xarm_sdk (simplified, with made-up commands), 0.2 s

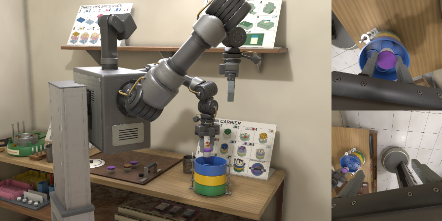R 413 -265 515, 0 1 -100, -64 -77 0, 110. L 559 86 198, -1 1 -100, 99 -11 -1, 41. Camera -431 -1314 715, 47 86 -19, 88 -48 0
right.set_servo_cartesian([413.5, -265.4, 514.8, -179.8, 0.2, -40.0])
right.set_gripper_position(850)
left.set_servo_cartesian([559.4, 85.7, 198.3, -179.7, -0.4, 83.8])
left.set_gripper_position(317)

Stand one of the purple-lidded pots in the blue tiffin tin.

right.set_servo_cartesian([413.7, -263.6, 515.1, -179.9, 0.2, -40.0])
left.set_servo_cartesian([560.0, 85.6, 159.3, -180.1, 0.0, 83.8])
left.set_gripper_position(241)
